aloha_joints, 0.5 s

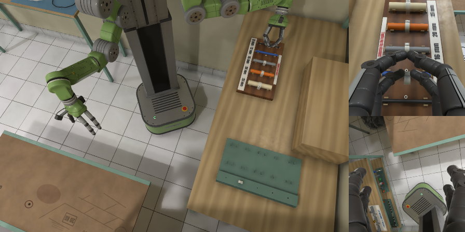R joints 40 -32 82 71 140 136 -127, 420 -420 137, 30 -2 -95, -72 -66 -21, 126, tips 18 -74 147, 18 74 147, -18 74 147, -18 -74 147. L joints 86 6 68 21 106 -154 44, 255 594 101, 57 -40 -72, -58 -82 -1, 0, tips 18 6 146, 18 -7 146, -18 -11 146, -18 13 146. Torso joints 736. Base. Camera 944 -73 1094, -41 6 -91, 28 96 -7
[1.509, 0.104, 1.184, 0.368, 1.845, -2.681, 0.769, 0.00, 0.018, 0.006, 0.146, 0.018, -0.007, 0.146, -0.018, -0.011, 0.146, -0.018, 0.013, 0.146, 0.690, -0.559, 1.431, 1.246, 2.435, 2.368, -2.216, 1.00, 0.018, -0.074, 0.147, 0.018, 0.074, 0.147, -0.018, 0.074, 0.147, -0.018, -0.074, 0.147, 0.736, 0.000, 0.000, 0.000]

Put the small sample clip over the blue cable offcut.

[1.481, 0.080, 1.132, 0.391, 1.718, -2.537, 0.635, 0.00, 0.018, 0.004, 0.145, 0.018, -0.003, 0.144, -0.018, -0.005, 0.144, -0.018, 0.008, 0.145, 0.690, -0.561, 1.445, 1.242, 2.426, 2.381, -2.223, 1.00, 0.018, -0.074, 0.147, 0.018, 0.074, 0.147, -0.018, 0.074, 0.147, -0.018, -0.074, 0.147, 0.732, 0.000, 0.000, 0.000]
